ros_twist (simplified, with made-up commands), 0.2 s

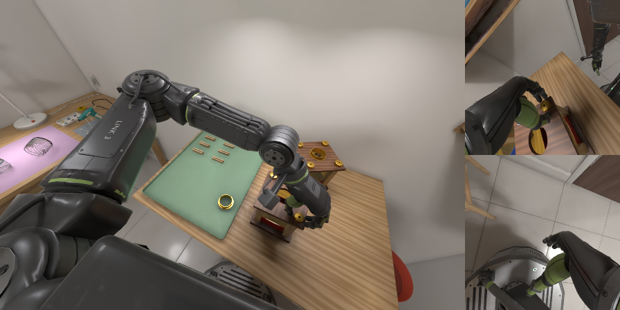R -63 -312 445, 37 52 -77, -37 -67 -64, 96, tips 15 -12 123, 21 106 124, 4 106 125, -13 107 122, -28 104 102. L 294 -91 1017, 0 1 -100, 16 99 1, 31, tips 15 -24 124, 24 -69 125, 6 -70 125, -10 -41 65, -22 -40 58. Base. Head 19 48. Camera 94 25 1424, 63 22 -74, 32 -95 0

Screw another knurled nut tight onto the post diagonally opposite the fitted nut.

right_twist: {linear: {x: 0.000, y: 0.000, z: 0.000}, angular: {x: 0.00, y: 0.00, z: 0.00}}
right_gripper: {position: 0.096}
right_thumb: {thumb_x: 0.000, thumb_y: 0.000, thumb_z: 0.000}
right_index: {index_x: 0.000, index_y: 0.000, index_z: 0.000}
right_middle: {middle_x: 0.000, middle_y: 0.000, middle_z: 0.000}
right_ring: {ring_x: 0.000, ring_y: 0.000, ring_z: 0.000}
right_little: {little_x: 0.000, little_y: 0.000, little_z: 0.000}
left_twist: {linear: {x: -0.002, y: 0.000, z: 0.001}, angular: {x: 0.01, y: 0.03, z: 1.29}}
left_gripper: {position: 0.031}
left_thumb: {thumb_x: 0.000, thumb_y: 0.000, thumb_z: 0.000}
left_index: {index_x: 0.000, index_y: 0.000, index_z: 0.000}
left_middle: {middle_x: 0.000, middle_y: 0.000, middle_z: 0.000}
left_ring: {ring_x: 0.000, ring_y: 0.008, ring_z: 0.003}
left_little: {little_x: -0.001, little_y: 0.000, little_z: 0.008}
cmd_vel: {linear: {x: 0.000, y: 0.000}, angular: {z: 0.00}}
head: {pan: 0.00, tilt: 0.00}
